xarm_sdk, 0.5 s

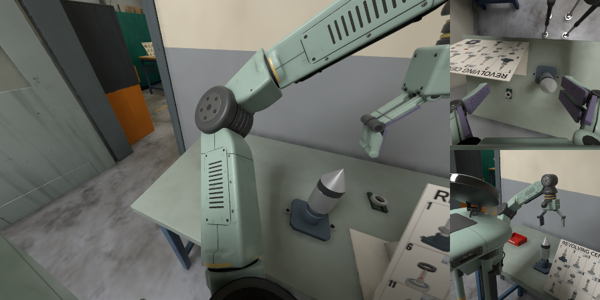R 528 -168 331, -10 -21 -97, -11 97 -20, 120. Base. Camera 234 36 481, 71 33 -62, 42 -91 0
arm.set_servo_cartesian([528.4, -168.1, 330.6, -168.2, -7.1, -175.2])
arm.set_gripper_position(850)
base.move(0.0, 0.0, 0.0)

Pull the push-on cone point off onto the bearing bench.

arm.set_servo_cartesian([574.1, -108.3, 264.0, -179.9, 0.1, -179.9])
